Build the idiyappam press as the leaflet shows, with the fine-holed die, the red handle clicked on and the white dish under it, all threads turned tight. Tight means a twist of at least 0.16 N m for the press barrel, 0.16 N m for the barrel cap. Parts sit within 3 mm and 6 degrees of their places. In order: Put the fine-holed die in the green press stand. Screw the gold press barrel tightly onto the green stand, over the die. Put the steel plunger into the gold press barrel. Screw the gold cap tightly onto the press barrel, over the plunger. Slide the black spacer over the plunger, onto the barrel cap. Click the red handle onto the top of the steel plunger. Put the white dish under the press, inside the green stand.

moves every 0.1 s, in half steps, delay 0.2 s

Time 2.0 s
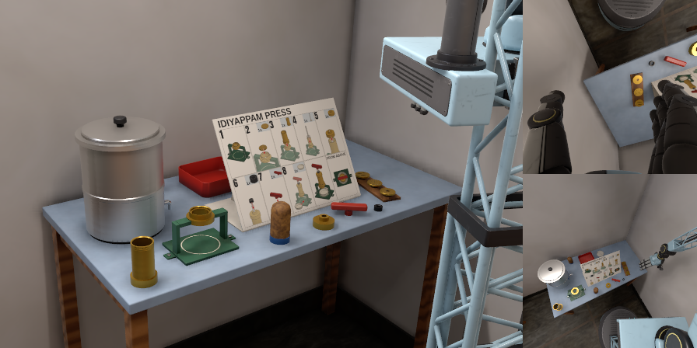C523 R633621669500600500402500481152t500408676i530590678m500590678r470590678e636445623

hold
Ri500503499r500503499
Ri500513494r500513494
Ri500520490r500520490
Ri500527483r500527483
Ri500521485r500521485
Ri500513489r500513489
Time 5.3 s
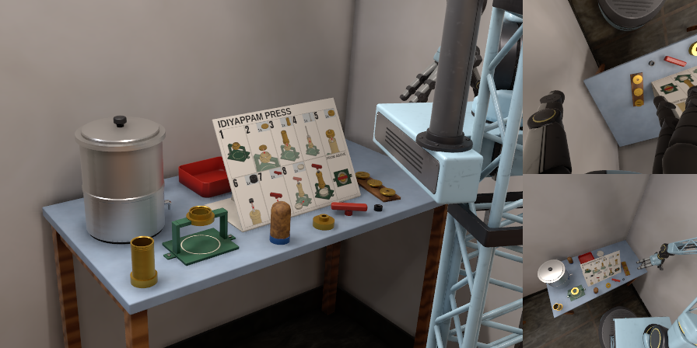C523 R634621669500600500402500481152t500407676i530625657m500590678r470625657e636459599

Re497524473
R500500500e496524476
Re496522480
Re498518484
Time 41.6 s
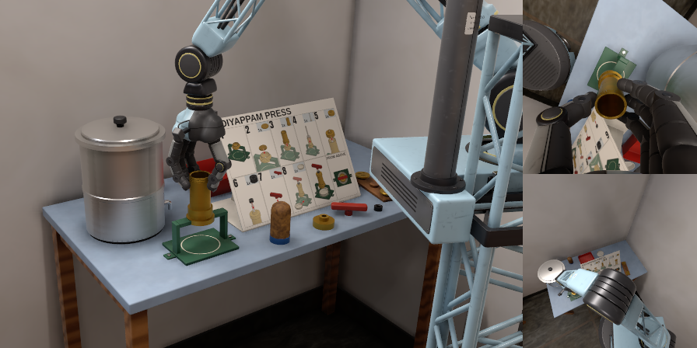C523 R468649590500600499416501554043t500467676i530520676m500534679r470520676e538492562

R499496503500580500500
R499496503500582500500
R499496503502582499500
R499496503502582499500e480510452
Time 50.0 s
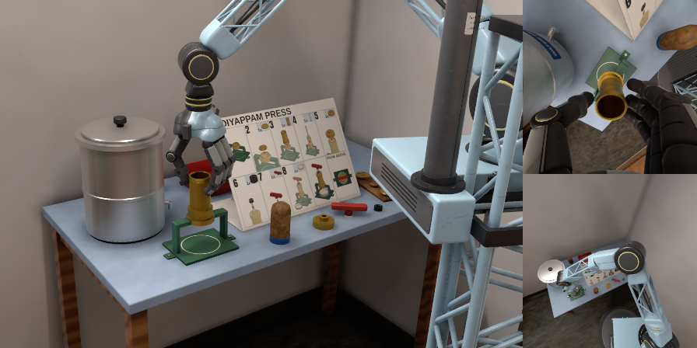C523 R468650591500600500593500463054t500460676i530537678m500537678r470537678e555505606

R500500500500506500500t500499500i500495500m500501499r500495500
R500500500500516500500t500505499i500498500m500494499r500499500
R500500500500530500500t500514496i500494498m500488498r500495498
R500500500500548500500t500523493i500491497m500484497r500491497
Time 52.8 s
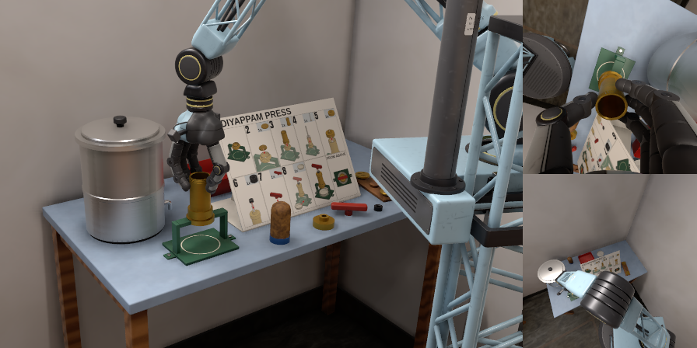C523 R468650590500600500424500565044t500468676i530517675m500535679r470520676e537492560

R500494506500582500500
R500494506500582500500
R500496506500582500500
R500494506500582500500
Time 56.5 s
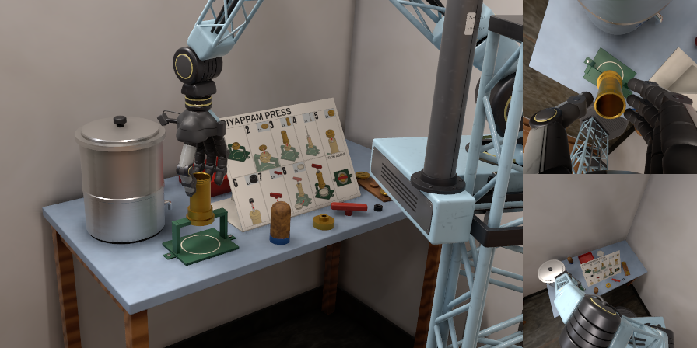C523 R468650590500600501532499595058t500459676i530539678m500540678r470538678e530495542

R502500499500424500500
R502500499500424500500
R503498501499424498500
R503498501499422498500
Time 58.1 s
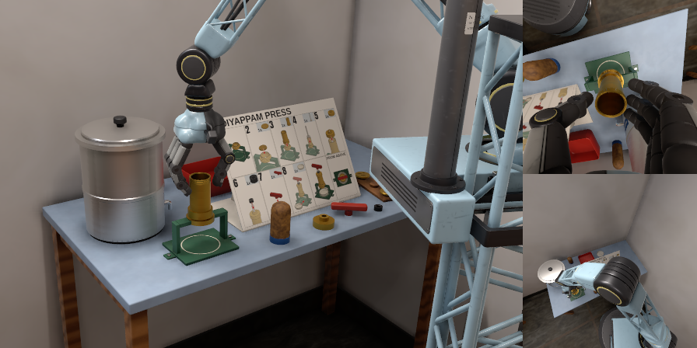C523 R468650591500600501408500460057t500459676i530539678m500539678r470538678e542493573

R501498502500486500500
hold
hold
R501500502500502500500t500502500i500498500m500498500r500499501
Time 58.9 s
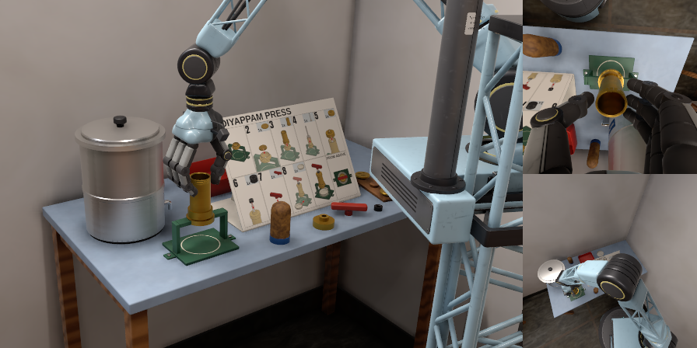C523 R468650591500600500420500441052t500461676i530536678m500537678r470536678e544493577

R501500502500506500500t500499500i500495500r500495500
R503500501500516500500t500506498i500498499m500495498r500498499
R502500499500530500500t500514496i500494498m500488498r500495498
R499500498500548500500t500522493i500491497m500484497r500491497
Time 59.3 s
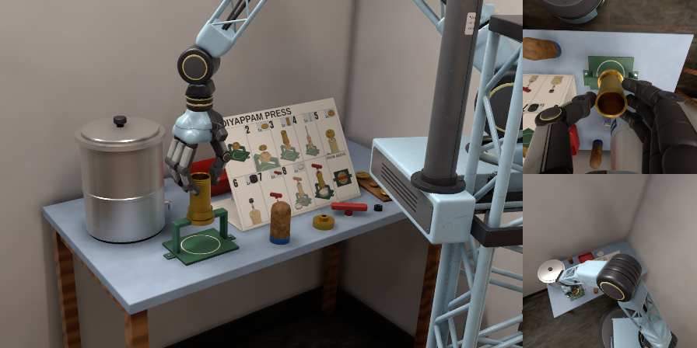C523 R468650591500600500417500444048t500466676i530528678m500537679r470528678e543493577

R499498498500562500500t500522492i500491497m500483496r500491497
R499498498500572500500t500522492i500493498m500481496r500493498
R497498497500578500500
R497498497500580500500t500522493m500480496
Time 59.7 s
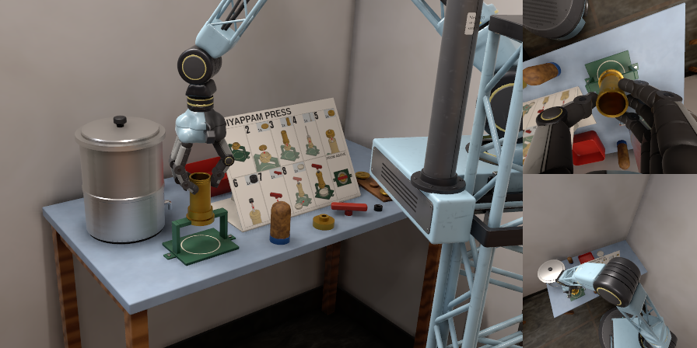C523 R469650591500600500402500479043t500469675i530522676m500536678r470519675e542493573

R495498498501580502500
R496498500501580502500e481500454
R494498500500580500500
R494498500502580499500
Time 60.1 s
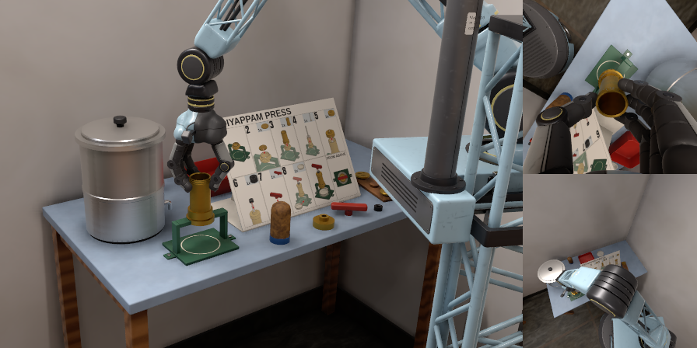C523 R469650591500600500407500537043t500469675i530521676m500536679r470517675e539492565

R494498500502580499500
R494498502500580500500t500522492i500497499m500482495r500501500
R493498503501580502500
R493498503501580502500t500521493m500482496
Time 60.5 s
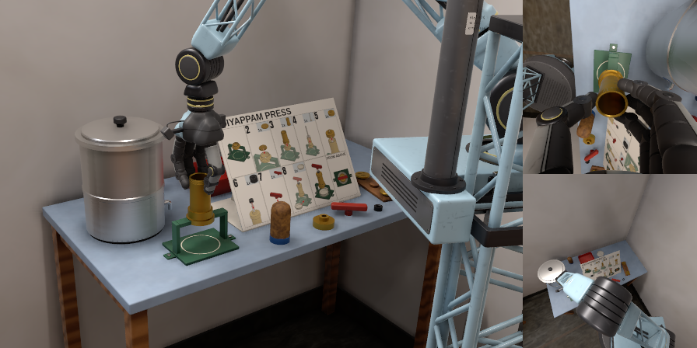C523 R469650590500600500438500578043t500469676i530521676m500535679r470517675e535492556

R493498505501580502500
R493498505500580500500
R493498505500580500500
R494498507503580501500
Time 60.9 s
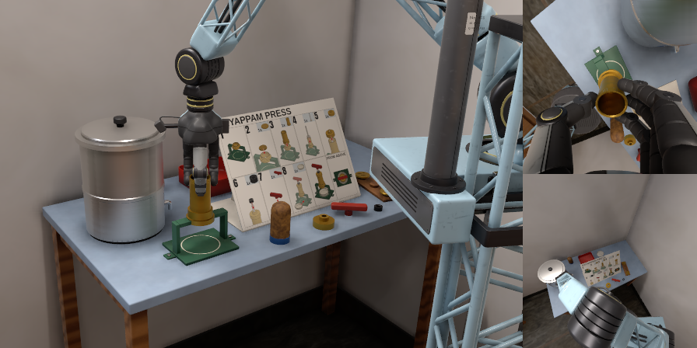C523 R469651590500600500500500600043t500469676i530521676m500535679r470518675e532494548

R495496509503580501500
R495496509500582500500
R497498508500580500500
R498496510501572502500
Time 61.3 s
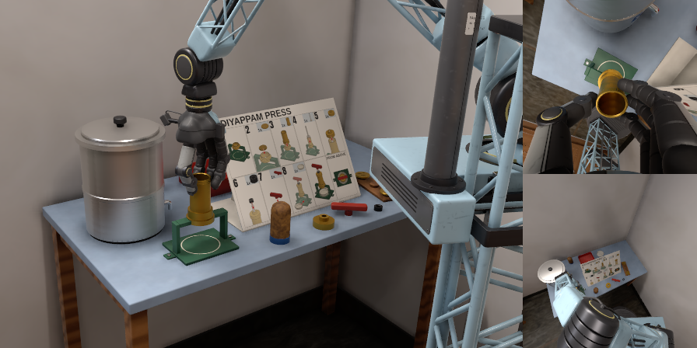C523 R468651589501600500556500583043t500469676i530521676m500536679r470518675e529496540

R498496510501564502500e486514467
R499496509501556502500e487514469
R499496509503550501500t500520493e489512474
R501496508502544499500m500481495
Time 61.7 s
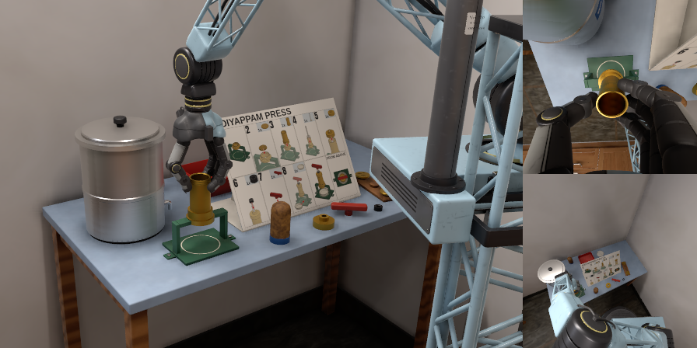C523 R468651590500600499589500545043t500469676i530521676m500536679r470518675e526499533

R501496508500540500500t500519494r500500501
R501496508501536502500i500498500
R501496508501532502500
R503498507500524500500
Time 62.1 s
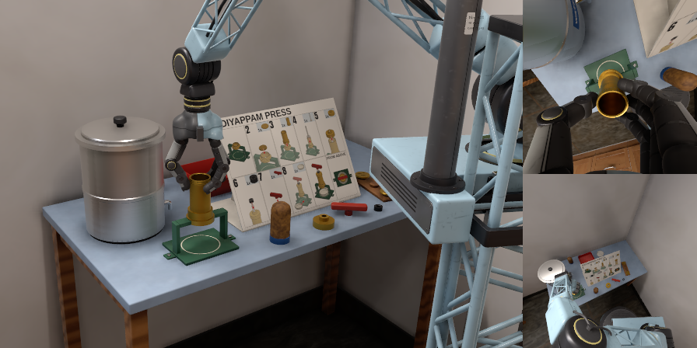C523 R467651590501600500598499519043t500469676i530521676m500536679r470518675e524501528

R504498505500518500500
R504498505502514499500t500517495i500501500m500481495r500498499
R500500500500494500500
hold
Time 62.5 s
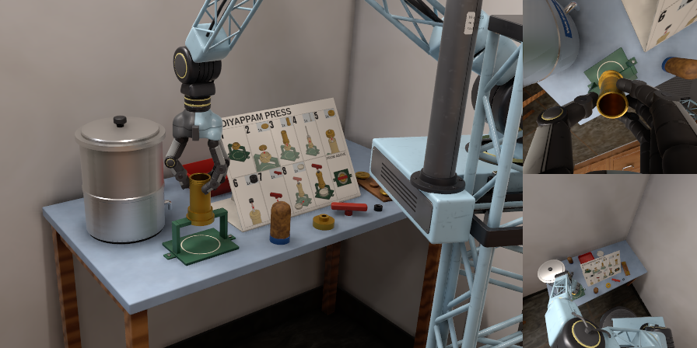C523 R467651590500600500600500501043t500470676i530519676m500536679r470520676e523502527

Rt500516495
hold
R503500501
R503498501t500508498m500490498r500499500
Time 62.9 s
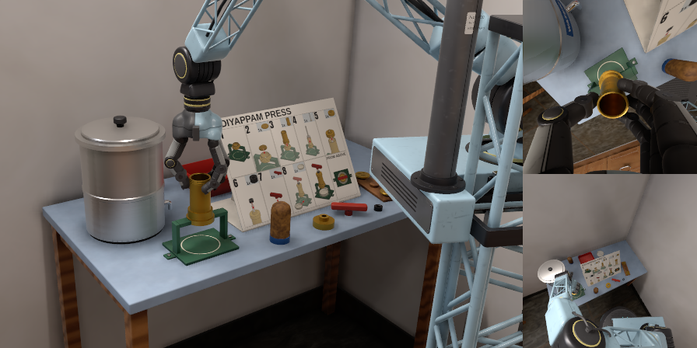C523 R467651590500600499600500504043t500471675i530520676m500537679r470519676e523502527

Rt500501500m500500501r500499500
Rt500499500i500501500m500501500r500501500
R503498501
Rt500500499i500502500m500501500r500502500
Rt500499500i500502500m500501500r500502500
Rt500496499i500506500m500504499r500507500
Rt500491500i500514501m500507499r500517501
Rt500490500i500514501r500519501
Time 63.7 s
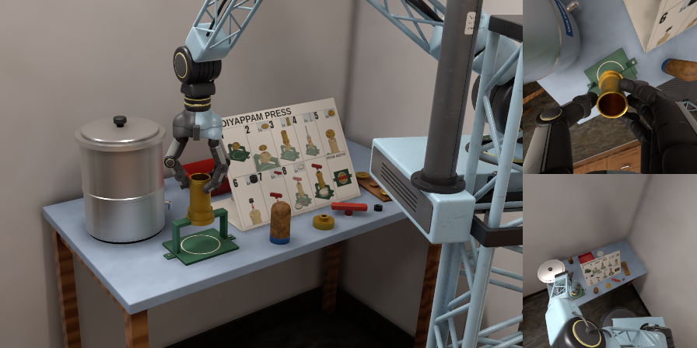C523 R467650590500600499600500504049t500467676i530523676m500539679r470521676e523502527

Rt500494500i500511501m500502499r500512501
Rm500499500r500504501
R500488500500490500500t500505500i500496501m500496500r500495501
R500472500500472500500t500509500i500491501m500493500r500491501
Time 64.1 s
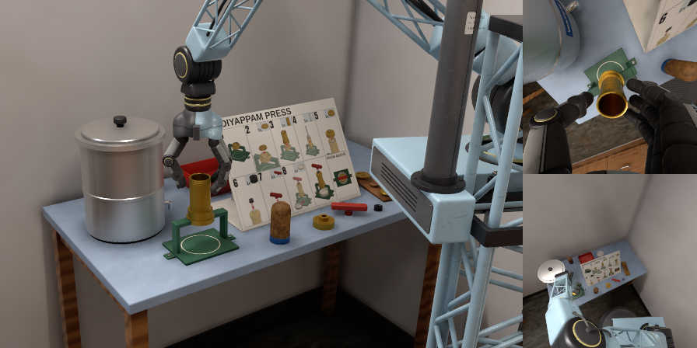C523 R467650590500600499600500504063t500459676i530537677m500545678r470539677e523502527

R502454499501454502500t500512500i500489500m500490500r500489500
R500442500500440500500t500510500i500495500m500489500r500495500
R498444512497430499500t500505500i500496500m500488500r500495500
R491454530497426499500i500498500m500499500r500498500
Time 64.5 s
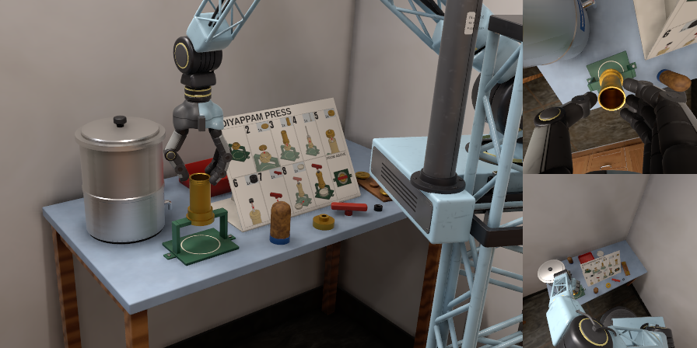C523 R467643590500600500596500529046t500468676i530529678m500537678r470530678e527497528

R486466554497422497500t500508498i500494499m500497499r500494499
R481480569496420495500t500501500i500499500m500497500r500498500e494514568
R477490581495420493500t500503500i500498500m500497500r500498500e483528572
R475498586495422493500t500508498i500496499m500494499r500496499
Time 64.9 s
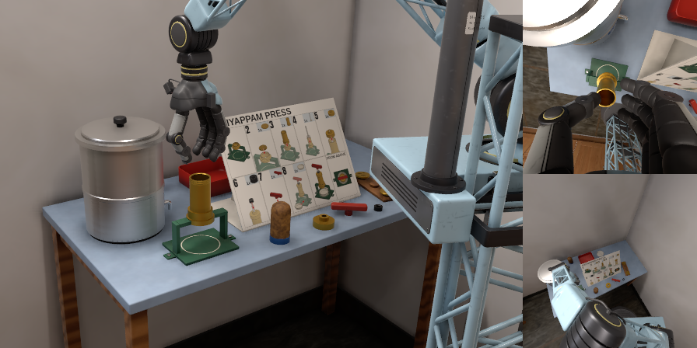C523 R465634598502600498565500576033t500474675i530525678m500530678r470526678e532492538

R475500586497422493500t500498501i500501500m500498500r500501500
R475502586500420494500r500501500
R474502582500420494500
R475502580500420494500
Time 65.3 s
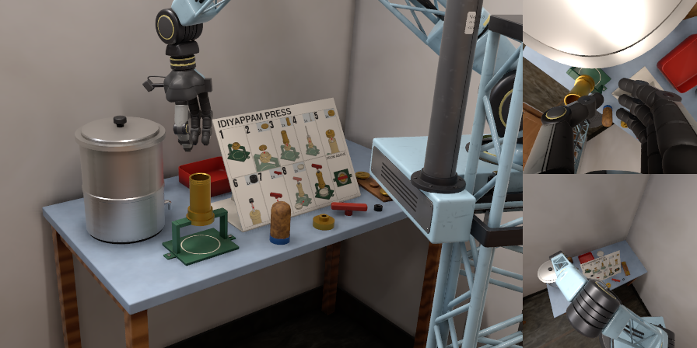C523 R460634614508600498519500598025t500477675i530523677m500525678r470523677e528499554

R477506579502420495500t500499500
R476506577505418496500
R477510575504418494500
R479512574507418495500e492532538
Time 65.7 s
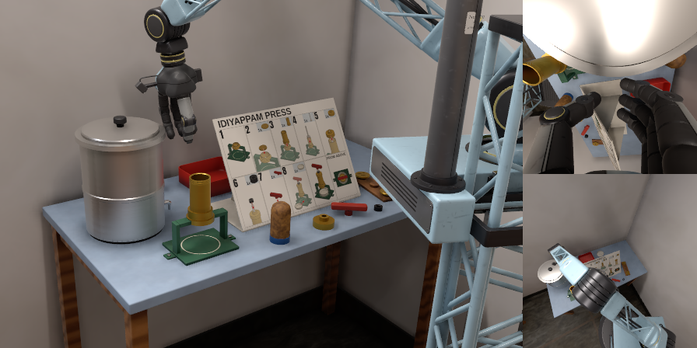C523 R454635634513599506453501588030t500472676i530525678m500526678r470525678e526508567

R478516572507418497500
R478516566507418497500
R479516563510418498500
R477520559511416500500
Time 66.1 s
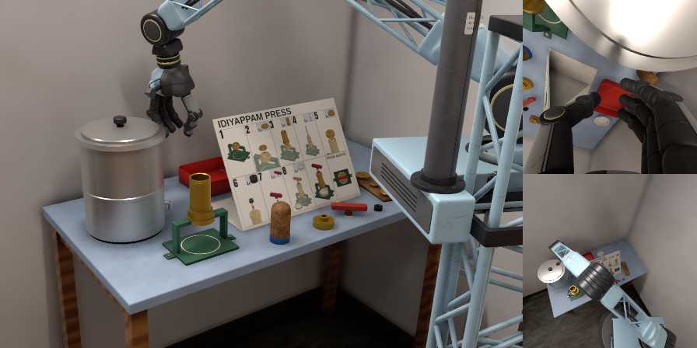C523 R449637650509598517411501545030t500472676i530525678m500526678r470525678e525514576

R477520549511416500500
R475522543512416502500
R472522536510416504500
R470520526509416507500
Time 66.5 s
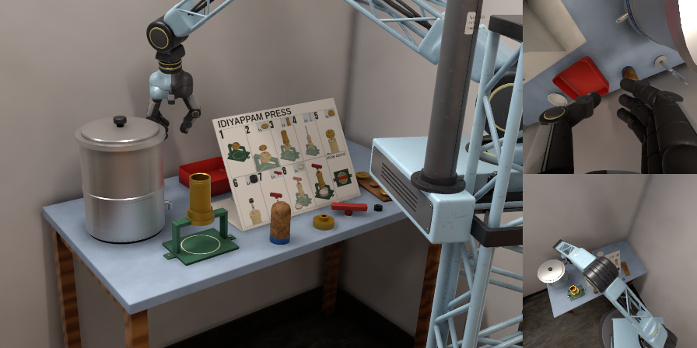C523 R444641661499597525400501493030t500472676i530525678m500526678r470525678e527517585

R468518518510418509500
R465518510509420511500
R464518507507422512500
R465520504505426511500
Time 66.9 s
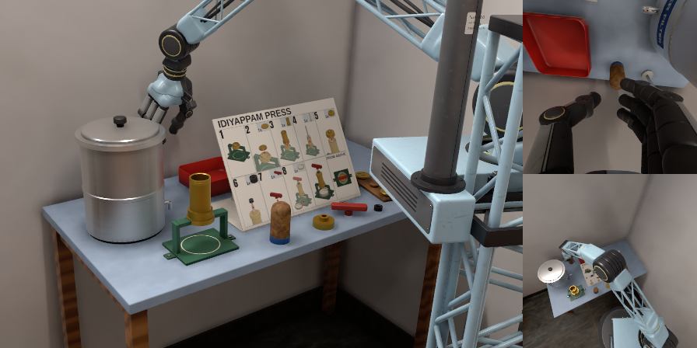C523 R437645667480595526423501436030t500472676i530525678m500526678r470525678e535519598

R466518501503430512500
R465516499501434513500
R468514502501442513500
R475512502500454511500
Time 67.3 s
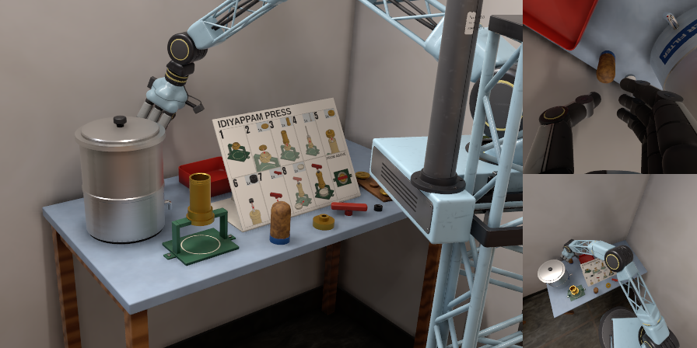C523 R428650668461591512473501404030t500472676i530525678m500526678r470525678e545527615

R480508498499466507500
R488504498498482505500
hold
hold
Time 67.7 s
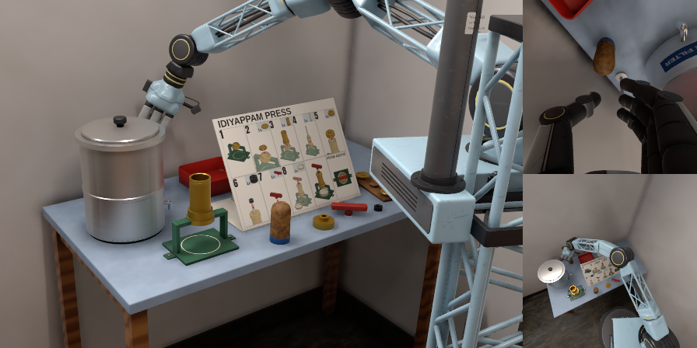C523 R423652669454589499504501400030t500472676i530525678m500526678r470525678e551541627

hold
hold
hold
R492504490500494500500t500503500i500498500m500497500r500498500
R482512484499490503500t500505499m500498500r500499500
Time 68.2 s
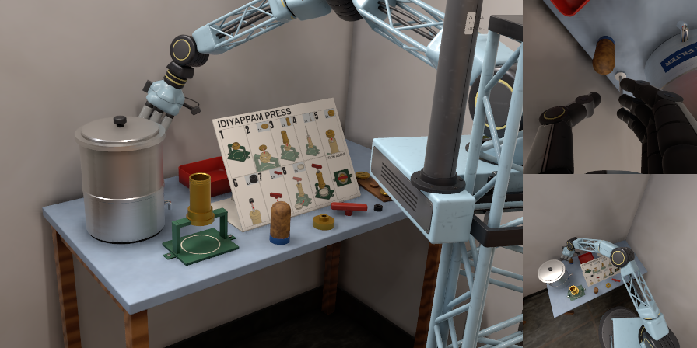C523 R423652669453588498505500400030t500472676i530525678m500526678r470525678e552543629

R476520478499486503500t500501500i500500501m500499500
R476518478499486503500t500502500i500499500m500499500
R471518477500486504500t500507498i500496499m500496499r500497499
R468518481502488504500t500501500i500499500m500499500r500501500
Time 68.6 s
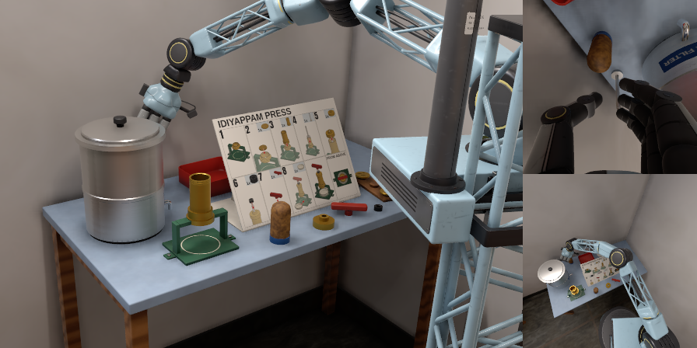C523 R419654666452588495511500401026t500475676i530524678m500524678r470524678e551547629

R464518482501492502500t500498500r500499500
R462512486501494502500r500500501
R462512488t500498501
R466510491
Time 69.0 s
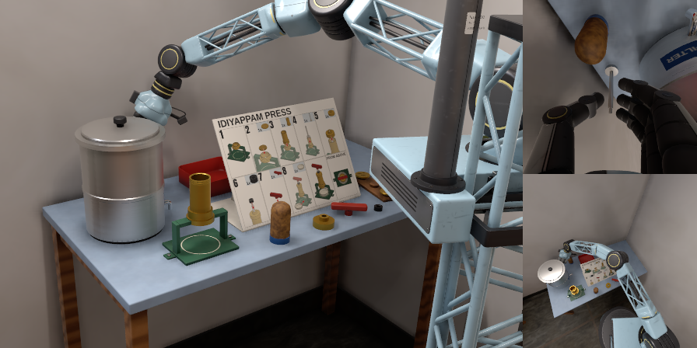C523 R413658661451587491520500402022t500477675i530523678m500522678r470523677e546555628

R468508492
R474504496
R481504495
R488504496
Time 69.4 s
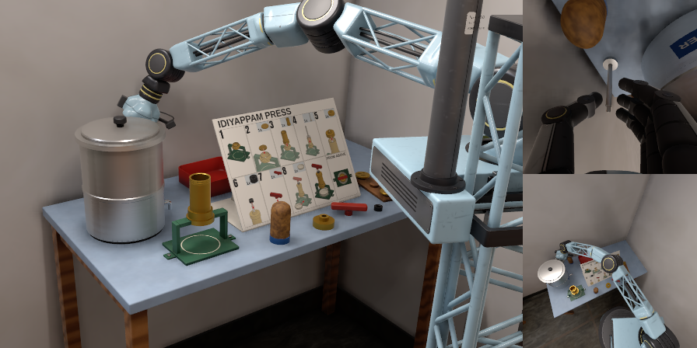C523 R405660659451587490521500402024t500475676i530523678m500523678r470523678e540562624

R493500499
hold
hold
hold
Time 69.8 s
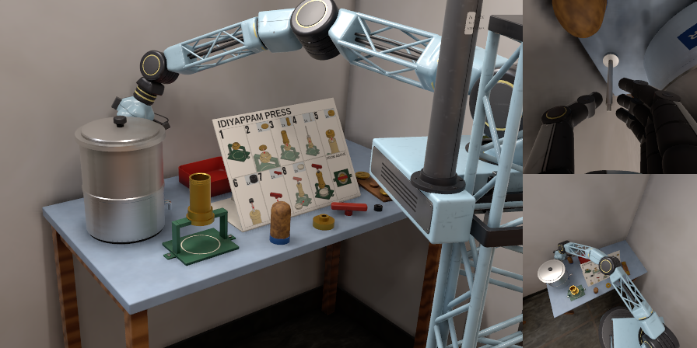C523 R402661658451587490521500402024t500475676i530523678m500523678r470523678e537565622

R500502500t500504500i500496500m500497500r500496500
Rt500505500i500495500m500495500r500495500
Rt500505500i500495500r500495500
R503500501t500505500i500495500m500495500r500495500
Rt500505500i500495500m500495500r500495500
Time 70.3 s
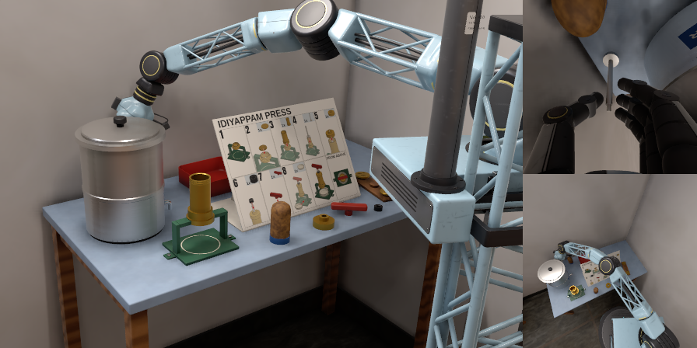C523 R402661658451587490521501402021t500477676i530521678m500521678r470521678e537565622

Rt500505500i500495500m500495500r500495500
Rt500505500i500495500m500495500r500495500
Rt500500499i500495500m500501500r500495500
Ri500495500r500495500
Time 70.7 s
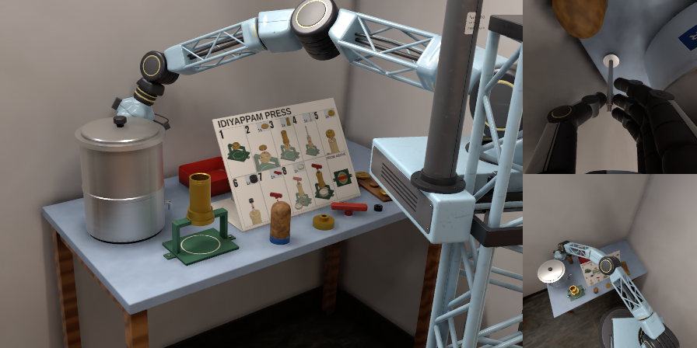C523 R402662659451587490521501402009t500483676i530514678m500515678r470514678e537565622

Rt500502499i500499500m500498499r500499500
Rt500510497i500497498m500493498r500497498
Rt500518493i500494496m500489496r500494496
Rt500522490i500491495m500487495r500491495
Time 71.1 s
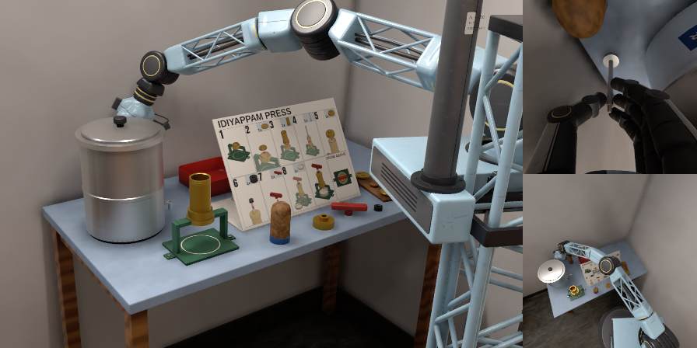C523 R402662659451587490521501402010t500482676i530509678m500516678r470510678e537565622

Rt500519491i500493497m500485495r500493497
R500496500t500516492m500483494
R500482500m500481493
R503466503500502500500m500480492
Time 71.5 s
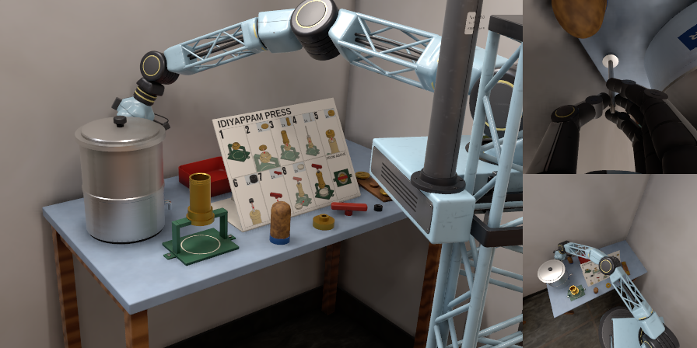C523 R402661658451587490521500402005t500489674i530502674m500518679r470502674e537565622

R515446511500506500500t500514493m500479492
R528434516500512500500
R543424521500516500500
R556418520500518500500
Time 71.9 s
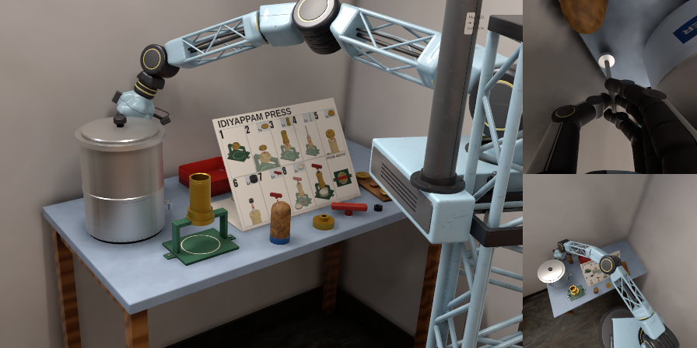C523 R403655659451587491519500402005t500490674i530500673m500519679r470500673e539560623

R564414514500516500500
R571418503500514500500
R574426486497510499500
R578432469
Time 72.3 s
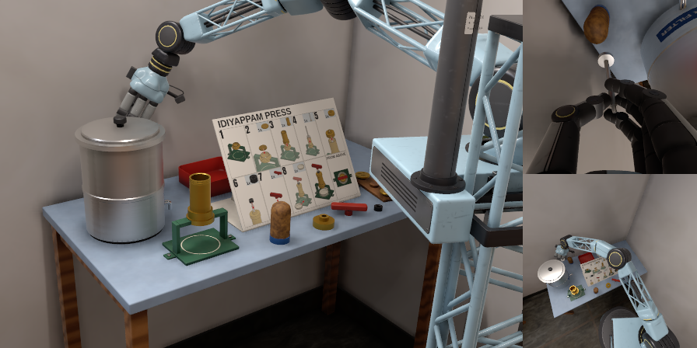C523 R414639663450586497507501400005t500490674i530500673m500519679r470500673e550539625

R576442453499494498500
R574452439499488498500t500513494m500478491
R569462428499484498500
R565468423499482498500
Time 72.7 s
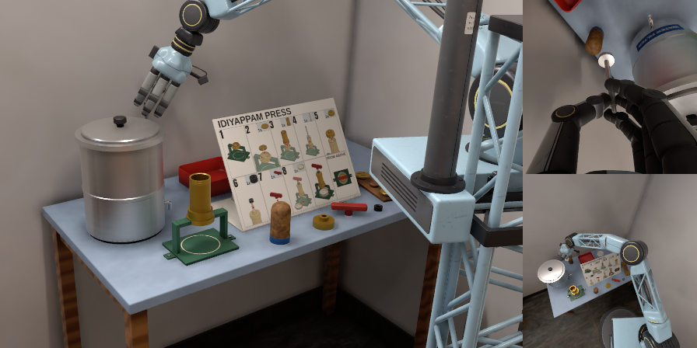C523 R430624658450586499503501400005t500490674i530500673m500519679r470500673e565517624

R563474417497480499500e556450488
R560478414497478499500
R556482411497476499500
R555484410497474499500
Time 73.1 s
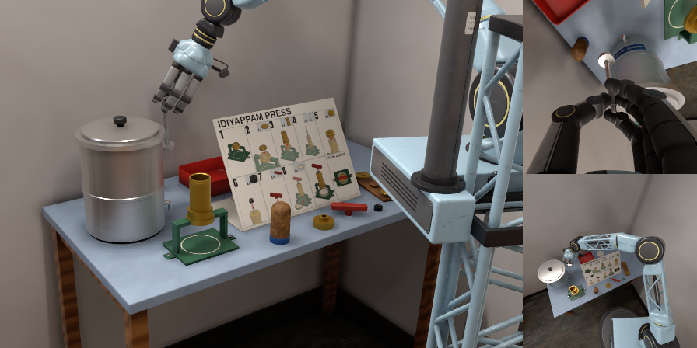C523 R444618642450587493515501401005t500490674i530500673m500519679r470500673e578504621

R553484409499474498500
R548484408500476500500
R542484402498476501500t500512494m500477490
R538484404497476499500
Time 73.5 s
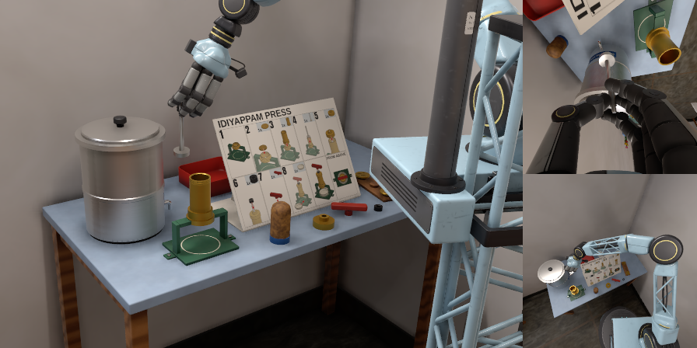C523 R455615625452587486529501404005t500490674i530500673m500519679r470500673e589496618

R529490410497478499500
R524498416497482499500
R519506436497486499500
R516506454498488501500
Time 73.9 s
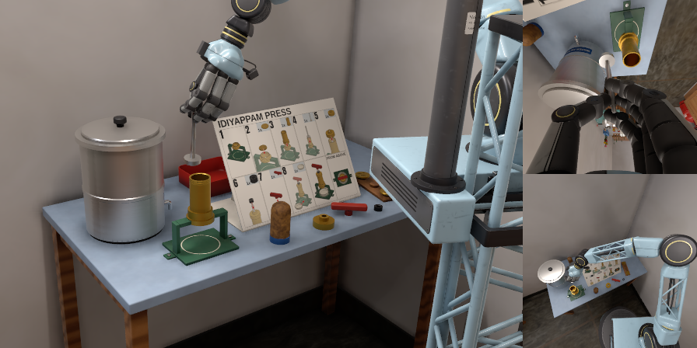C523 R465611603455587478546501411005t500490674i530500673m500518679r470500673e595491615

R510504476500492500500
R503500492
hold
hold
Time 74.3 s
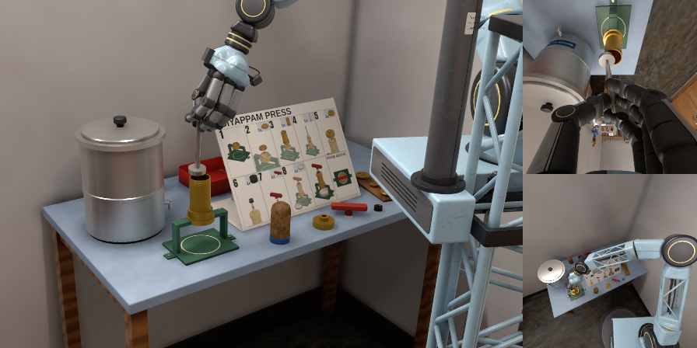C523 R469613592457587474553501415005t500490674i530500673m500518679r470500673e596490615

R500498500493500499500
R498498501490500496500
R497500503486500493500t500512495m500476489e497524523
R496498502486500493500
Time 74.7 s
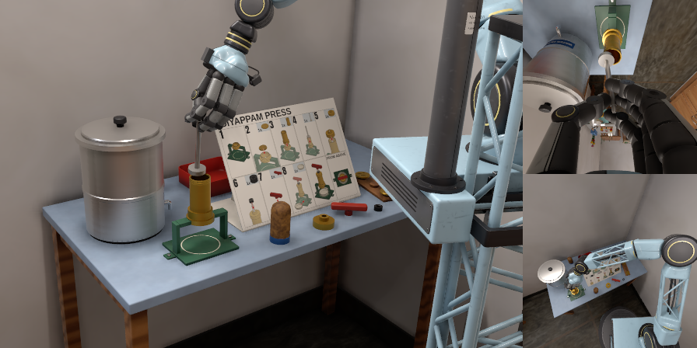C523 R469613592458587472553499415005t500490674i530500673m500518679r470500673e596492616

R498500501487500495500
R501500502490500496500
R501500502
hold
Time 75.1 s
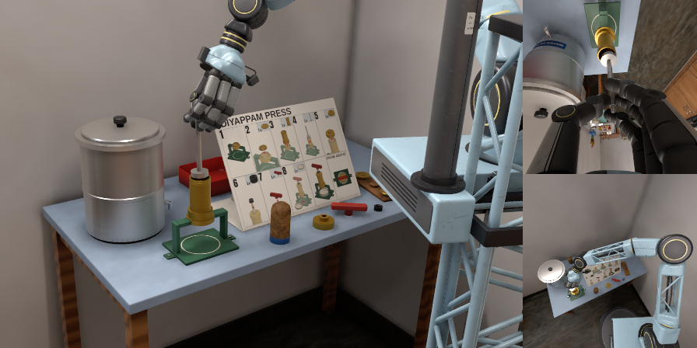C523 R468613592462586464553488416005t500489675i530500673m500518679r470500673e595497621

hold
hold
hold
R503500501
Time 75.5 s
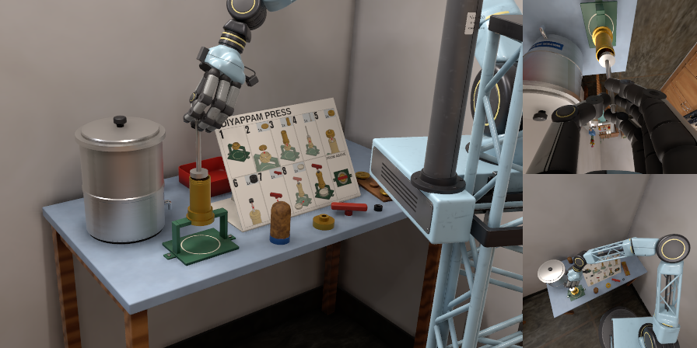C523 R468613593463585462553485416005t500489675i530500673m500518679r470500673e595498623

R502502506
R502504506
R501506502
R502508499
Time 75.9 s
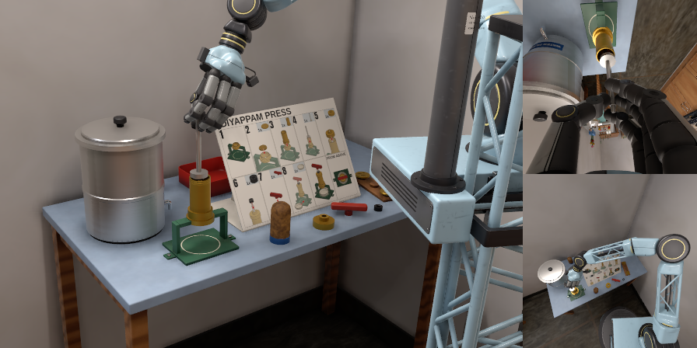C523 R468613593463585462553485416005t500489675i530500673m500518679r470500673e595499623

R502508499
R500510500
R500510500
hold
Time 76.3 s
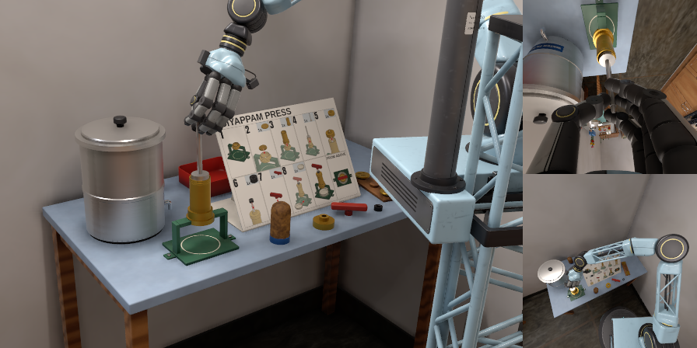C523 R468615593463585462553485416005t500490675i530500673m500518679r470500673e595499623

R502502499
hold
hold
R500512500
